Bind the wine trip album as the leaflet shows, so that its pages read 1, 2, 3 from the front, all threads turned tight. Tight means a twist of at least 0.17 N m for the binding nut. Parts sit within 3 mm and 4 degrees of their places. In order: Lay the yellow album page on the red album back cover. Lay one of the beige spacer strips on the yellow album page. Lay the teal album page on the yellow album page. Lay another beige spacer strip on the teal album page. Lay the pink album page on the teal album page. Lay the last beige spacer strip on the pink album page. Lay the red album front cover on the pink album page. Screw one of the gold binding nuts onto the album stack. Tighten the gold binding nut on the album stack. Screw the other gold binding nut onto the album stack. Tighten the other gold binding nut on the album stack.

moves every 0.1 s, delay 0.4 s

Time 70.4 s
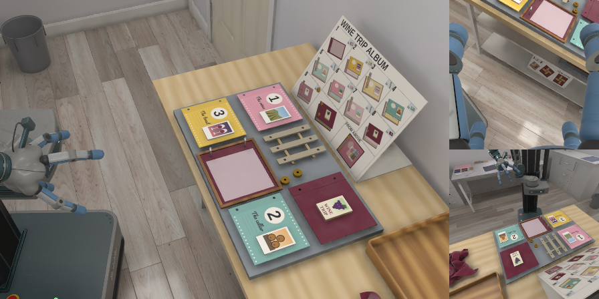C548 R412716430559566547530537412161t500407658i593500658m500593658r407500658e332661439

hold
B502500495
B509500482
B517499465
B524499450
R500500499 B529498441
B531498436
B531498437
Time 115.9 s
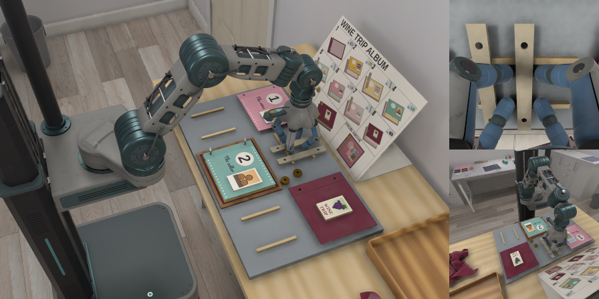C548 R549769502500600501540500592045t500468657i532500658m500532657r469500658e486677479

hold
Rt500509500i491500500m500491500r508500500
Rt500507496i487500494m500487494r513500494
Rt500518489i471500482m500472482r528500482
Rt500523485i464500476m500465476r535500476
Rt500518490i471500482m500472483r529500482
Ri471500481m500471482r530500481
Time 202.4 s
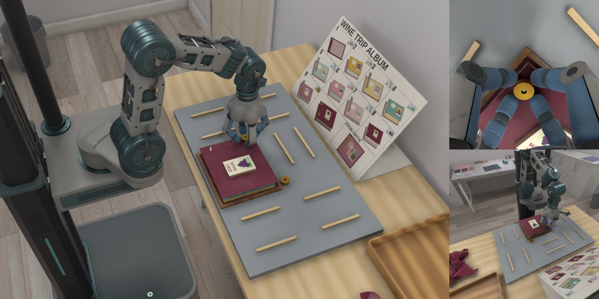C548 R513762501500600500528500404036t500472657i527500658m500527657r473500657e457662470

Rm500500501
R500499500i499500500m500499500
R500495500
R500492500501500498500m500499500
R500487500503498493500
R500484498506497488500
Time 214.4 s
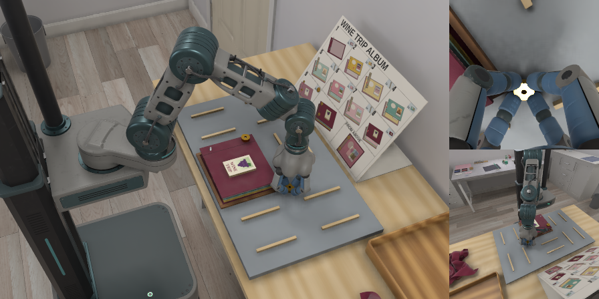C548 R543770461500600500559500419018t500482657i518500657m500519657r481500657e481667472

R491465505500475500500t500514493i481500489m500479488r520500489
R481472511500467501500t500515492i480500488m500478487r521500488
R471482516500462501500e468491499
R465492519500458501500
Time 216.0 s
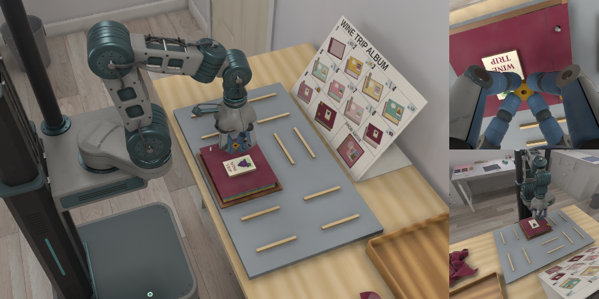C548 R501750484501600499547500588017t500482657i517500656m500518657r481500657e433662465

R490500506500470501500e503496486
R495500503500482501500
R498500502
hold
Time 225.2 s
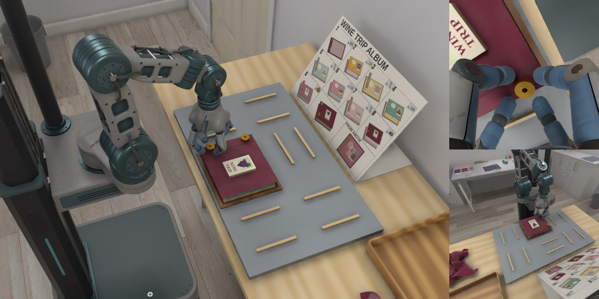C548 R488760491500600500426500567038t500472657i529500657m500528657r472500657e435660455

R500500500500455499500
R499500500500471500500
R499500501500486500500
hold
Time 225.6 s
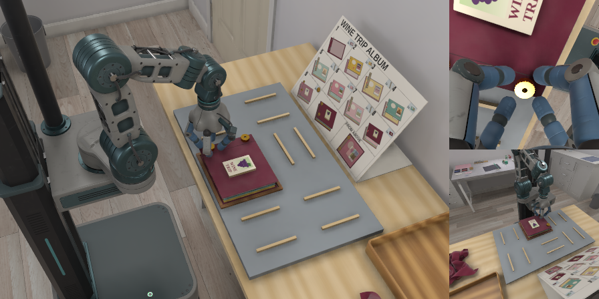C548 R488760491500600501400500490038t500472657i529500657m500528657r472500657e435660455

hold
hold
R500500500500500500500
R501501500t500505500i496500500m500495500r504500500
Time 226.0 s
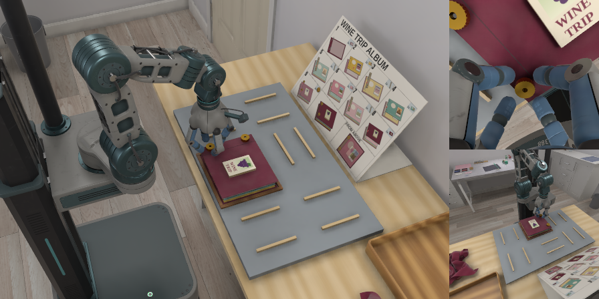C548 R487760491500600501411500454038t500472657i529500657m500528657r472500657e435660455

R501502499500501500500
R501502498500502500500t500505500
R500501498500503500500t500505500i496500500m500495500r504500500
Rt500505500i496500500m500495500r504500500
R500500500500502500500t500505500i496500500m500495500
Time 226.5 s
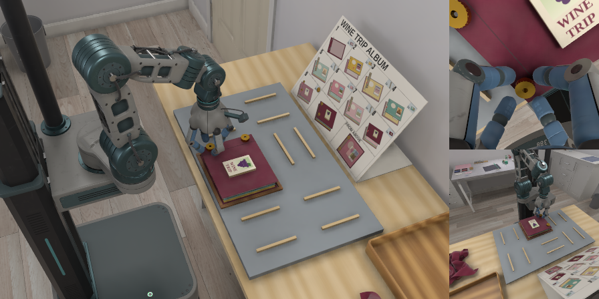C548 R488761491500600501411500455031t500475658i526500657m500525657r474500657e435660456

R500500500500503500500t500500499i496500500m500495500r504500500
Rt500500499i496500500m500500499r499500500
R500500500500502500500i496500500m500500499
R501500500500504500500i499500500m500497499r502500500
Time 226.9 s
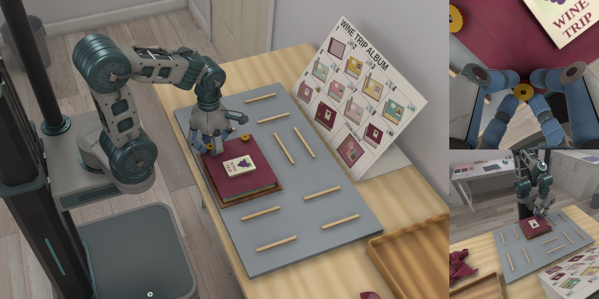C548 R488761491500600501410500457023t500479658i522500657m500521658r478500657e435660455

R500500501500511500500t500508497i490500495m500486494r513500495
R500500501500530500500t500512495i484500491m500480491r519500491
R500500500500548500500t500511495
R500500500500556500500t500512494i483500490m500479489r520500490
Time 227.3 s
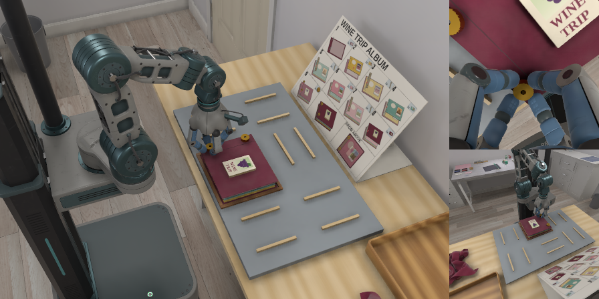C548 R488761491500600501408500462023t500479657i519500658m500521658r477500658e435660456

R500500500500558500500t500513493i481500489m500477487r522500488
R501500500500558501500t500515492i478500487m500474485r525500486
R501500500500558501500t500516492i477500487m500472484r527500485
R501499500500557500500t500515492e503499499
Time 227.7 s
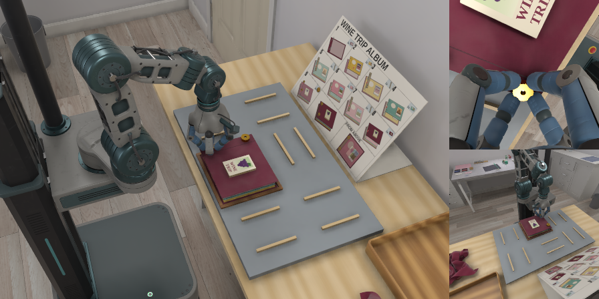C548 R488761491500600501402500521019t500481657i518500656m500519657r479500657e435660456

R501499500500557500500
R501500500500558500500i477500486
R501500500500558501500
R501500500500557500500
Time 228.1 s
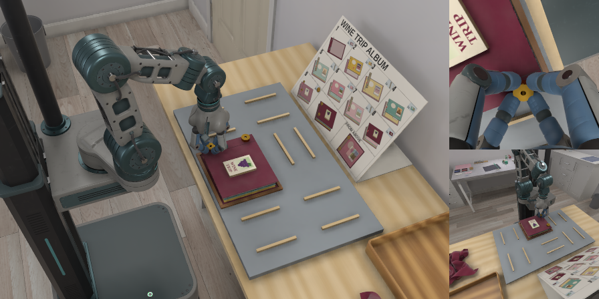C548 R488761491500600500451500587019t500482656i517500656m500519657r480500657e435660455

R501500499500557500500
R501500499500558501500
R501500499500558501500
R501500498500558500500
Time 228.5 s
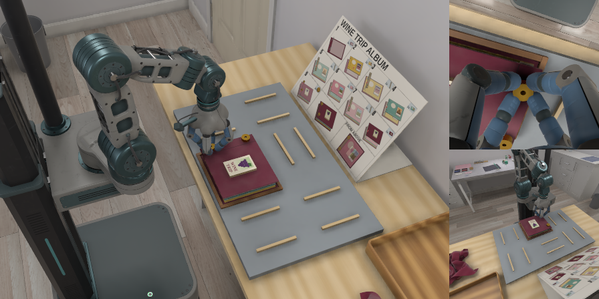C548 R487761491500600500523499597019t500482656i517500656m500519657r479500657e436660455

R500500498500558500500
R500500498500558501500
R500500498500557501500
R500500498500557500500
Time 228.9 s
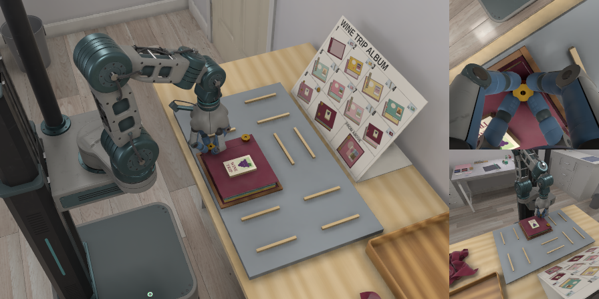C548 R488761491500600500593499538019t500481656i517500656m500519657r479500657e436660456

R499500498500558500500e500499497
R499500498500558501500i478500487m500473483r527500484
R499499498501557500500
R499500499500557500500
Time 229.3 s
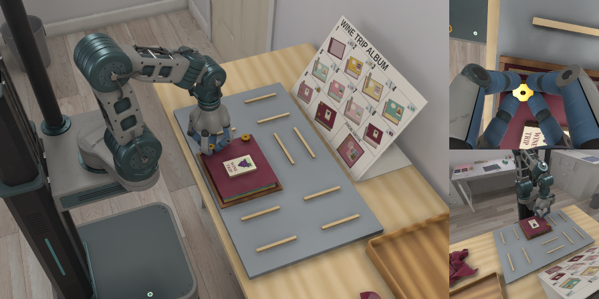C548 R488761491500600500594500466018t500481656i517500656m500519657r479500657e436660456

R499500499500558500500
R499500499501558500500
R499499500501557500500
R499499500500557500500
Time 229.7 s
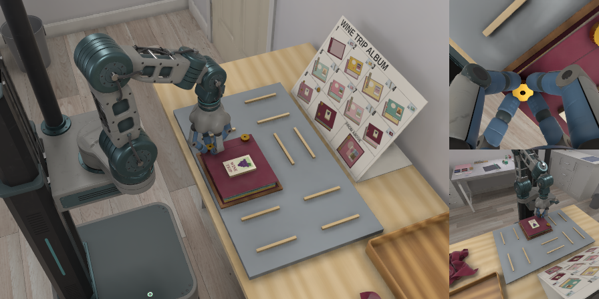C548 R488761491500600500526500404018t500481656i517500656m500518657r479500657e436660456

R499500501500550501500
R500499500500529500500
R500499500500510500500
hold
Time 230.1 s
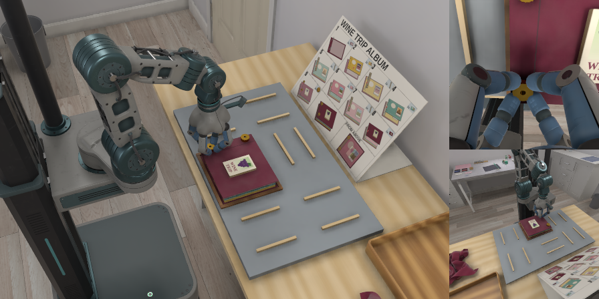C548 R488761491500600500445500416018t500481656i517500656m500518657r479500657e435660456

hold
hold
R500499500500499500500t500514493i481500489m500475485r525500486
R500499500500498500500t500506497i491500495m500488494r512500494
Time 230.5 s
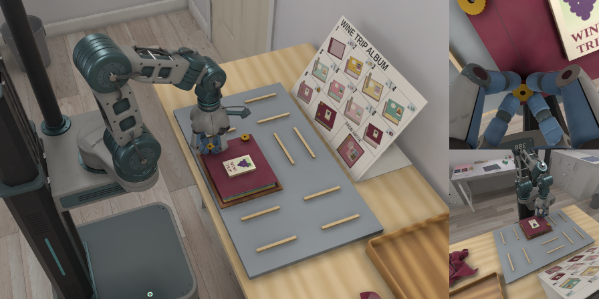C548 R488761491500600500425500434018t500481656i517500656m500518657r479500657e435660456

R500499500500497499500t500499500i501500500m500501500r499500500
R500498500500497499500t500497500i503500500m500503500r497500500
R500498500500497500500t500496500i504500500m500504500r496500500
R500498500500493500500t500493500i508500500m500508499r493500499
R500499500500474500500i508500501r495500500
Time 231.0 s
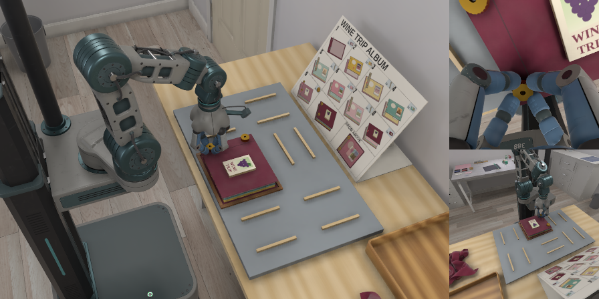C548 R488761491500600500427500432020t500480657i518500656m500519657r478500657e435660456

R499499500500455500500t500496501m500505500r497500500
R500499500500445500500
R500500500500443500500
R500500500500443500500
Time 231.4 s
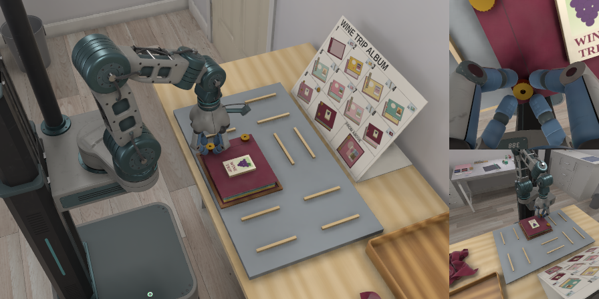C548 R488760491500600501441501420034t500473657i525500657m500526657r472500657e435660456

R500500500500444499500i501500500
R500500500500444499500
R500500500500444500500t500499500
R500500500499443500500
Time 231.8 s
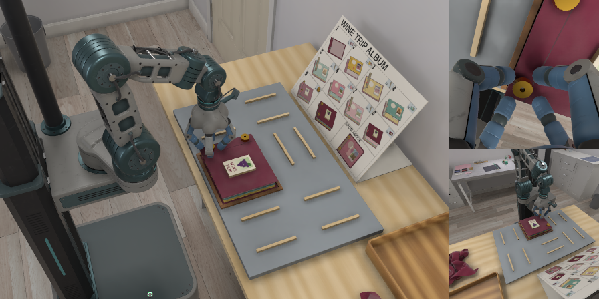C548 R488760491500600501518501402038t500472658i528500657m500528657r472500657e435660456

R500500500500443500500
R500500500500444500500
R500500500500444500500
R500500500500443500500
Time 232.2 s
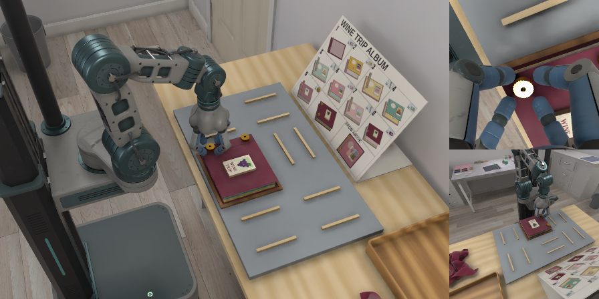C548 R488760491500600500585500448038t500471658i528500657m500528657r472500657e435660456

R500500500500443499500
R500500500500444499500
R500500500499444500500
R500500500499444500500
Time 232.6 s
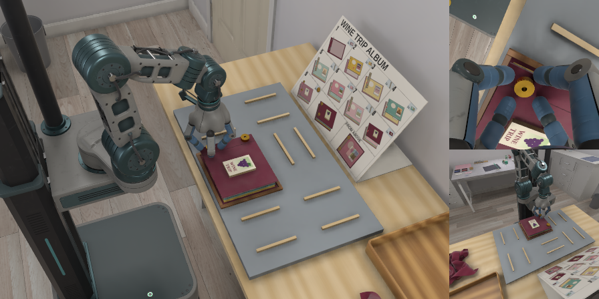C548 R488760491500600501598500518038t500471658i529500657m500528657r472500657e435660456

R500500501500443500500
R500500500500443500500
R500500500500444499500
R500500500500444499500
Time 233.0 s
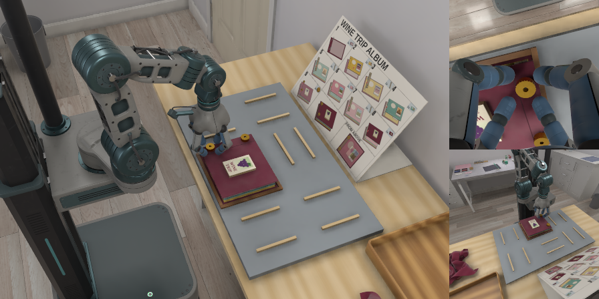C548 R488760491500600500544500590039t500471658i529500657m500528657r472500657e435660456

R500499500500444500500
R500500500499443500500
R500500500500443499500
R500500500500444499500
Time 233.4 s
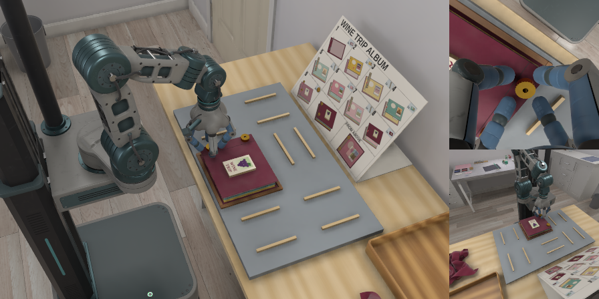C548 R488760491500600501463499593039t500471658i529500657m500528657r472500657e435660455

R500500500500444500500
R500500500500444500500
R500500500500446499500
R500499500500460499500
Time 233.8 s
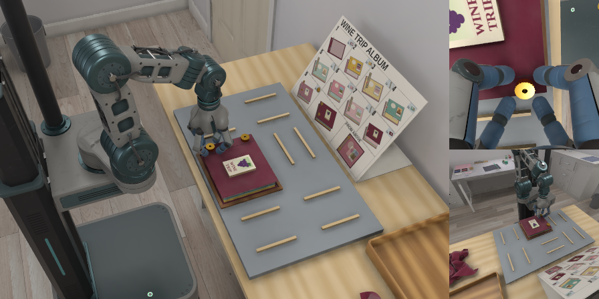C548 R488760491500600501406500535039t500471658i529500657m500528657r472500657e435660455

R500500500500477500500
R500500500500491500500
hold
R500500500500500500500
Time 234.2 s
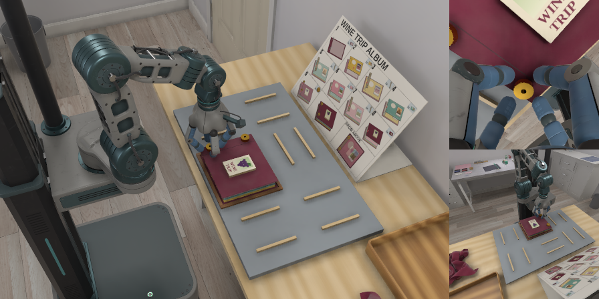C548 R488760491500600501407500463039t500471658i529500657m500528657r472500657e435660455

R500500500
Rt500505500i495500500m500495500r505500500
R500501500500501500500
R499503501500502500500t500505500m500495500
R499503501500503500500t500506500i495500500m500495500r505500500
R500501500500503500500t500505500i495500500m500495500r505500500
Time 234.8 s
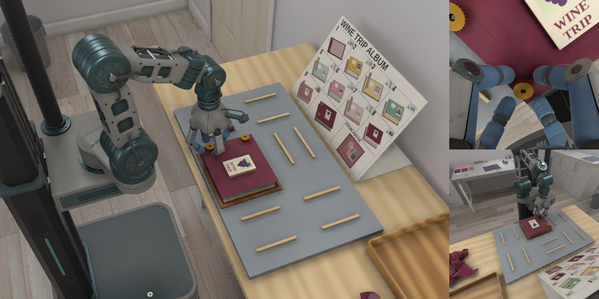C548 R488760491500600501411500455038t500471658i528500657m500528657r472500657e435660455

R500500500500502500500t500506500i495500500m500495500r505500500
R500500500500502500500t500506500i495500500m500495500r505500500
R500500500500502500500t500500499i495500500m500500499r499500500
R500500500500503500500t500505497i494500497m500494497r506500497
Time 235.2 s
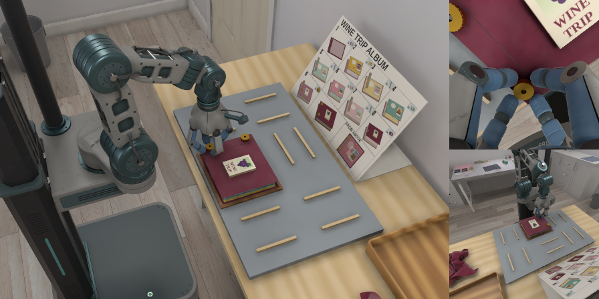C548 R487761491500600500409500458025t500478658i523500657m500522657r478500657e436660456

R500501500500504500500t500512493i485500491m500483491r517500491
R500500500500508500500t500514493i482500489m500480489r521500489
R500500500500526500500m500481490
R500499500500545500500i483500491r519500490
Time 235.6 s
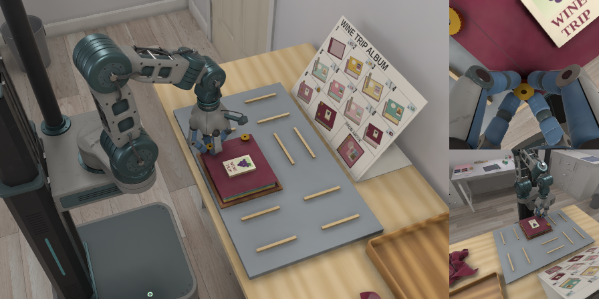C548 R488761491500600501408500461021t500480658i519500658m500520658r479500658e436660456

R500499500500555501500t500513493i482500490m500480489r520500489
R500499500500558501500t500515492i479500488m500478487r522500487
R500499500500558500500t500517492i477500487m500475486r525500486
R500499500500557500500t500517491i476500485m500474485r526500485e501499498
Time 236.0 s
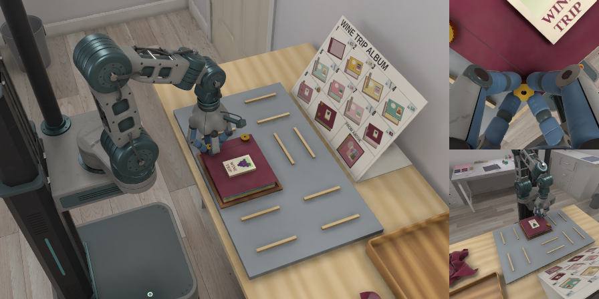C548 R488761491500600501401500487018t500482657i518500657m500519657r481500657e435660456

R500500500500557501500
R500500500500558501500
R500499501500558500500
R500499500500557500500
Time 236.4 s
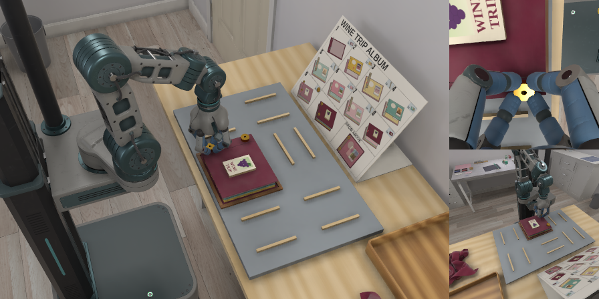C548 R488761491500600501424500565017t500482657i518500657m500518657r481500657e435660456

R500499499500557501500
R500499500500558501500
R500500500500558500500
R500500500500557500500
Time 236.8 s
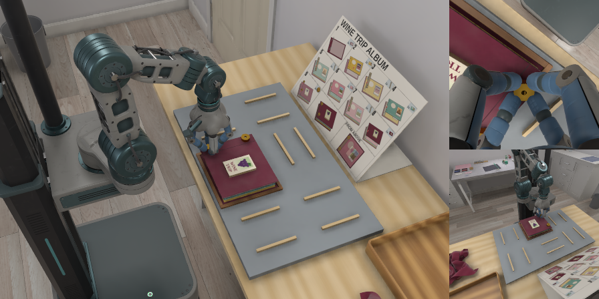C548 R487761491500600501499499600017t500483657i517500657m500518657r481500657e436660456

R500499500501557501500
R500499500501557501500
R500499500500558501500e502499498
R500500500500558501500
